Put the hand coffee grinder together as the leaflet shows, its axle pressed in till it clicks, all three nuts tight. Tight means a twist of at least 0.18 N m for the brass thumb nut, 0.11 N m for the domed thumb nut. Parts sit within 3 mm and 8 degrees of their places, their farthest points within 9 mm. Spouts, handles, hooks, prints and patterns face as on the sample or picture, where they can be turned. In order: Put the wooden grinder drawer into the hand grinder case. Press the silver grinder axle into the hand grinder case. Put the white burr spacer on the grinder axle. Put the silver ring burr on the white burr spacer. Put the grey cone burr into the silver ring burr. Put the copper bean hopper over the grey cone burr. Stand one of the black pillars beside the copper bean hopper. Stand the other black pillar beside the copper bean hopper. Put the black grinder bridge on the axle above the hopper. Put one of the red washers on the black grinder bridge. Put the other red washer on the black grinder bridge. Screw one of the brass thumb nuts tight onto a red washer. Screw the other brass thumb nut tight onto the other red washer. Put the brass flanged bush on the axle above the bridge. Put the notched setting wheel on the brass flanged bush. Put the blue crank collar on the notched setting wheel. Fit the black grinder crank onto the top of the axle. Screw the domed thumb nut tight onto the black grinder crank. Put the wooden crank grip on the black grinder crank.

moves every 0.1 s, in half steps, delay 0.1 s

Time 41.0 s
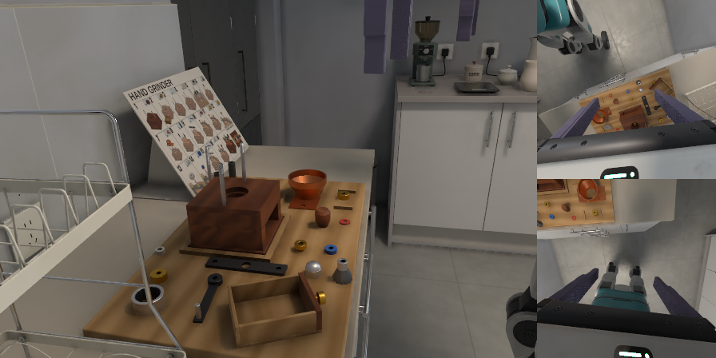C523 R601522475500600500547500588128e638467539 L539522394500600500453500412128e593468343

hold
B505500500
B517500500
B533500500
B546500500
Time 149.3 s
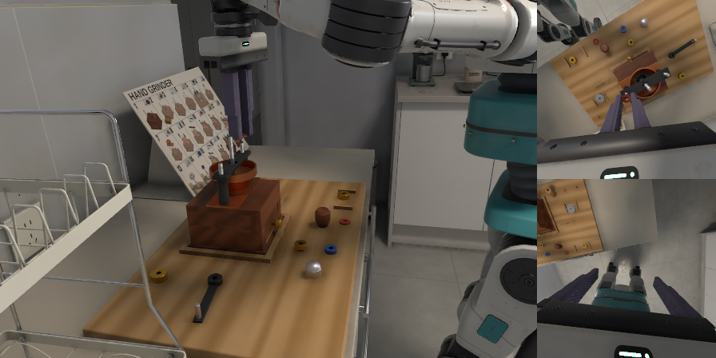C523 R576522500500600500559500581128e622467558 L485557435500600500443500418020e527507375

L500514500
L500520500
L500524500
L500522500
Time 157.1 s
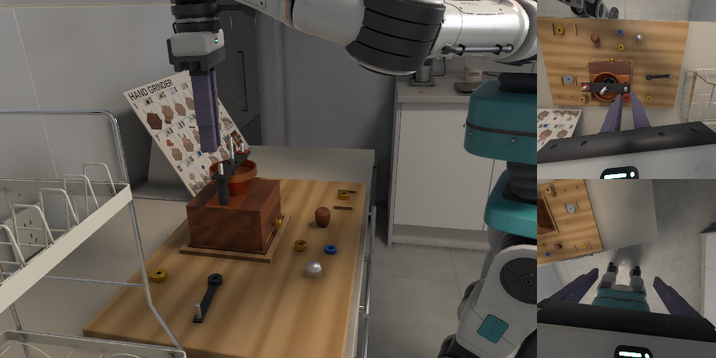C523 R576522500500600500559500581128e622467558 L475553409500600500491500400020e533508367

hold
hold
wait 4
L504504500
L511510498
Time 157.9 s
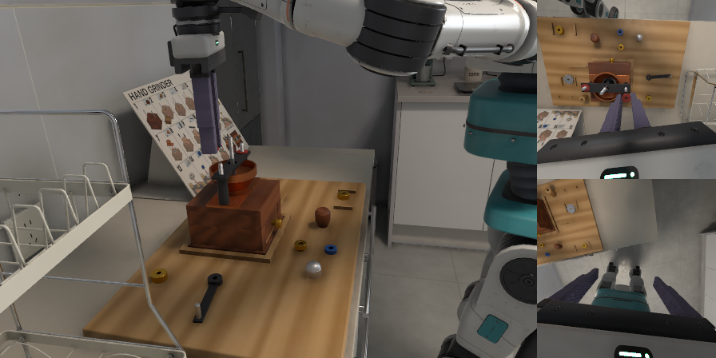C523 R576522500500600500559500581128e622467558 L475554409500600500491500400020e533509367

L513512499
L512512500
L506512499499500498500
L502514499
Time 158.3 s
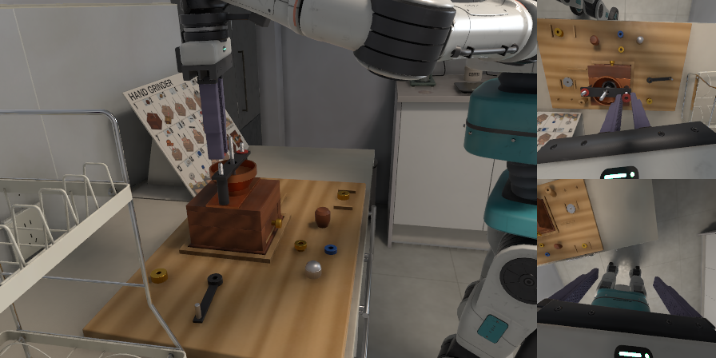C523 R576522500500600500559500581128e622467558 L477556409500600500491500400020e534510365

L500514500
L500514500
L500520500
L500524500
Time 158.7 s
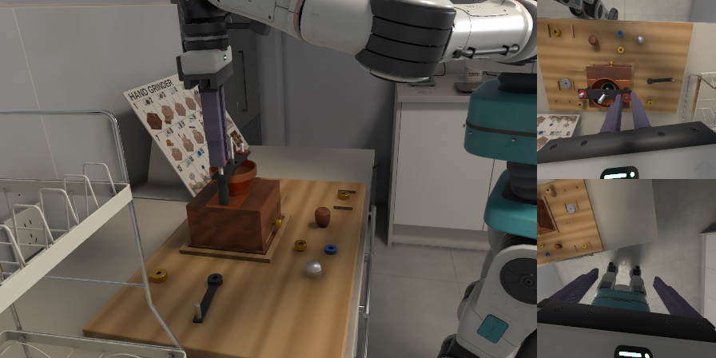C523 R576522500500600500559500581128e622467558 L478559409501600500491500400020e535510364

L500522500
L500518500
hold
hold
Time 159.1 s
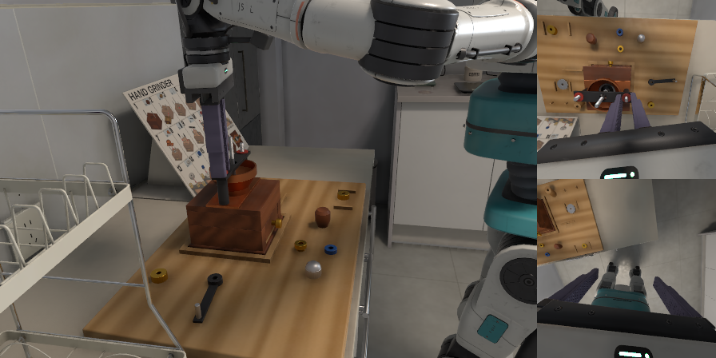C523 R576522500500600500559500581128e622467558 L477564409501600500491500400020e535511364

L500500500
hold
hold
hold
hold
L500500500500500500511
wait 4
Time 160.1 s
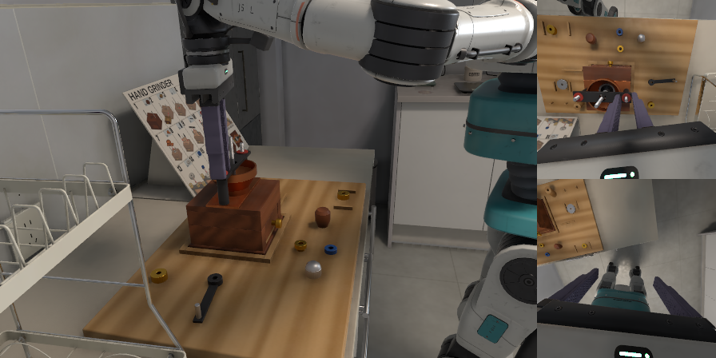C523 R576522500500600500559500581128e622467558 L477564409501600500491500400031e535511364

hold
L500494500
L500482500
L500464500
L500444500
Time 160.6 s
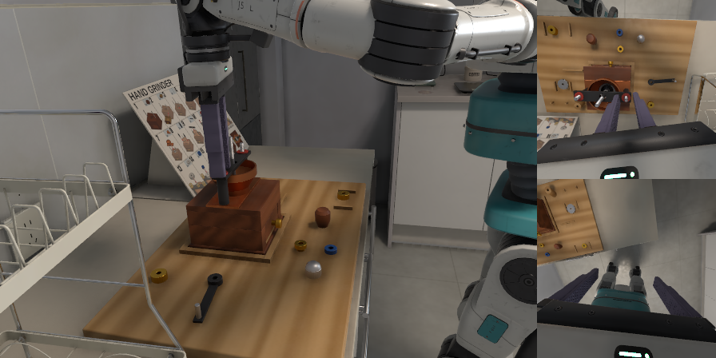C523 R576522500500600500559500581128e622467558 L478562409501600500491500400031e535511364

L506440506500496500512
L516452514500492500500
L529470524498488501500
L543486535500482500500
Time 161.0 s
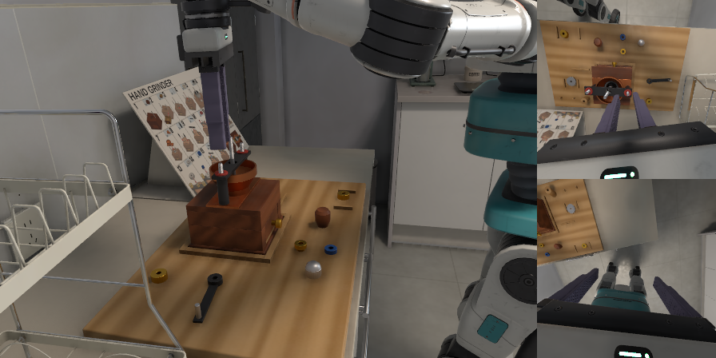C523 R576522500500600500559500581128e622467558 L479551410500600500494500400031e534509366

L553506543500476500500
L557528547500474500500
L562544551502472499500
L564554554501470497500
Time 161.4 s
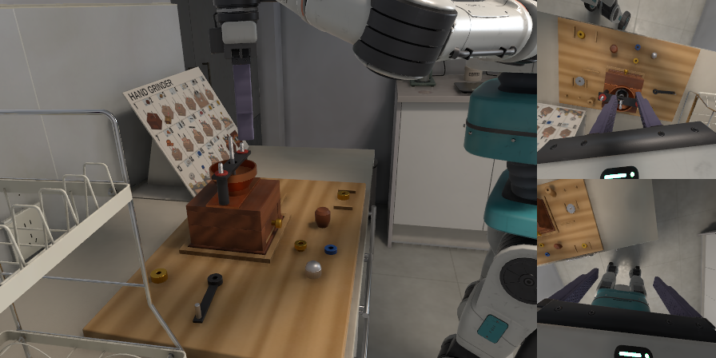C523 R576522500500600500559500581128e622467558 L490552419499600499510499401043e535509364

L567556555501470497500e503500501
L568558556502470499500
L568556556502468499500
L568556556502468499500
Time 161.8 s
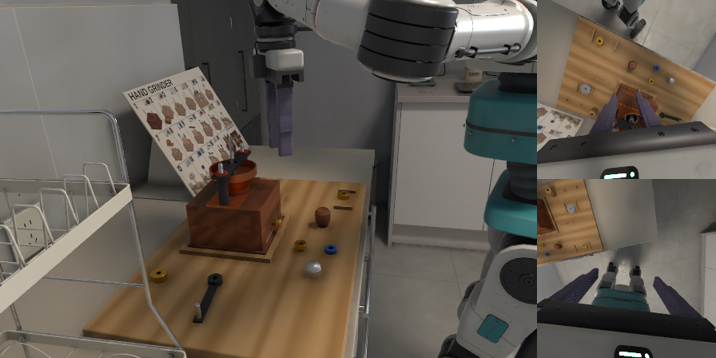C523 R576522500500600500559500581128e622467558 L504564431500600499532499405043e535510364

L566556556502468499500
L567556555502470499500
L567556555502470499500
L566554556502470499500
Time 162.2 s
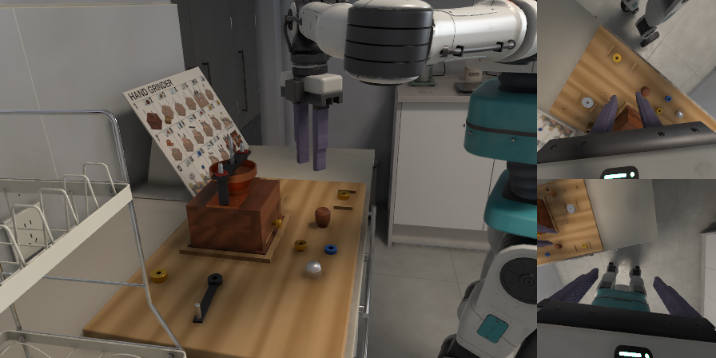C523 R576522500500600500559500581128e622467558 L519576443500600499554499416043e531512369

L561550552502472499500
L553542543502476499500e474504545
L538532531502482499500e483504537
L523522518500488500500
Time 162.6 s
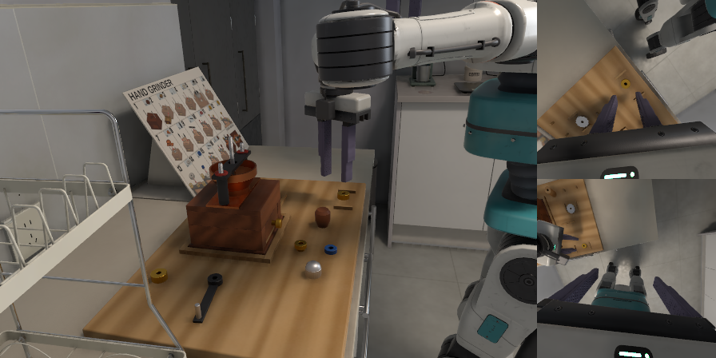C523 R576522500500600500559500581128e622467558 L533587454501600499570499428043e524514380

L513516509500494500500
L505510504
L501506502
hold
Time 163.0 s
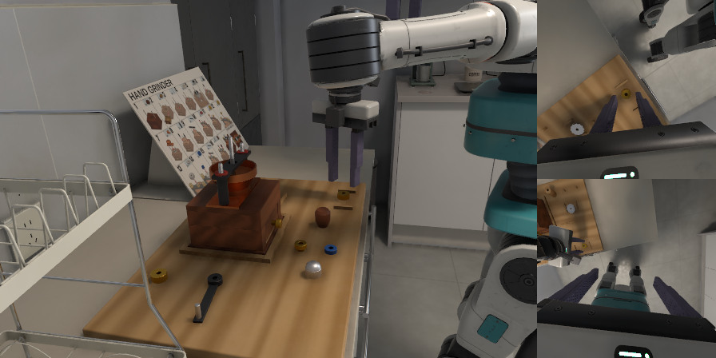C523 R576522500500600500559500581128e622467558 L536591457500600499574499432043e522516383

hold
hold
L498510501501500502500
L498522501
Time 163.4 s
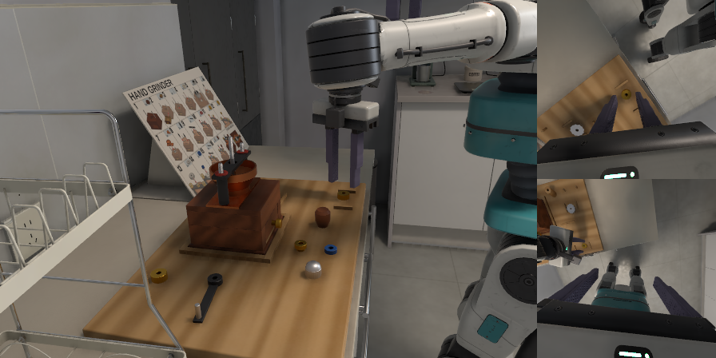C523 R576522500500600500559500581128e622467558 L536592457500600500574500432043e522516383

L500530500
L500532500
L500524500
L500516500
